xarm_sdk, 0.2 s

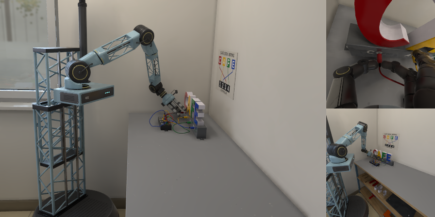R 501 651 49, 73 13 -67, 42 -86 29, 6, tips 0 -18 159, 30 94 176, 0 11 162, -30 94 176. Base. Camera 1334 -1478 630, -41 88 -24, 90 43 4
arm.set_servo_cartesian([500.5, 650.5, 49.3, 156.7, -43.0, 42.4])
arm.set_gripper_position(31)
arm.move_thumb(0.0, -17.9, 158.5)
arm.move_index(30.3, 94.0, 176.0)
arm.move_middle(0.0, 11.0, 161.6)
arm.move_ring(-30.3, 93.9, 176.0)
base.move(0.0, 0.0, 0.0)

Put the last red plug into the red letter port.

arm.set_servo_cartesian([507.8, 654.5, 49.0, 156.7, -43.1, 42.3])
arm.set_gripper_position(0)
arm.move_thumb(0.0, -1.9, 148.5)
arm.move_index(30.3, 94.4, 175.8)
arm.move_middle(0.0, -15.0, 143.6)
arm.move_ring(-30.3, 94.2, 175.8)
